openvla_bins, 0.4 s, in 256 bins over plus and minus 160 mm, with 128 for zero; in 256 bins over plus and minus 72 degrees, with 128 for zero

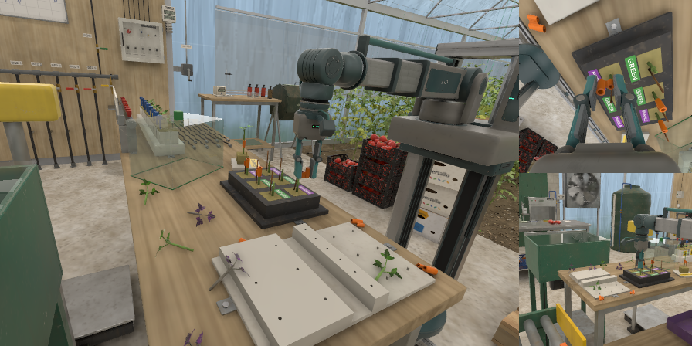R 108 -5 623, -7 94 35, -98 -1 -17, 22. Camera 1174, 7 -93 -35

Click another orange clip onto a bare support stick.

98 113 119 123 192 152 49
